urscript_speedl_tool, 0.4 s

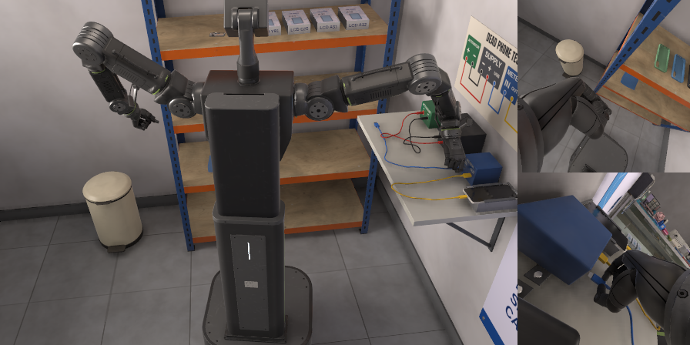R 637 997 1297, 0 100 3, 10 3 -100, 1, tips 15 29 90, 16 48 91, 5 38 53, -8 36 47, -18 35 43. L -424 912 1539, 80 57 17, 55 -60 -58, 0, tips 18 -37 68, 15 -40 105, 5 -37 63, -8 -33 56, -19 -32 50. Base. Camera 1026, -2 60 80, 100 4 0

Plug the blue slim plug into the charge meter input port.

speedl(in_tool([0.018, -0.001, 0.002, 0.01, 0.01, 0.07]), a=5) # right
rq_move(255) # right
set_thumb([0.000, 0.000, 0.000]) # right
set_index([0.000, 0.000, 0.000]) # right
set_middle([0.000, 0.000, 0.000]) # right
set_ring([0.000, 0.000, 0.000]) # right
set_little([0.000, 0.000, 0.000]) # right
speedl(in_tool([0.000, 0.000, 0.000, 0.00, 0.00, 0.00]), a=5) # left
rq_move(255) # left
set_thumb([0.000, 0.000, 0.000]) # left
set_index([0.000, 0.000, 0.000]) # left
set_middle([0.000, 0.000, 0.000]) # left
set_ring([0.000, 0.000, 0.000]) # left
set_little([0.000, 0.000, 0.000]) # left
set_base([0.000, 0.000, 0.000])
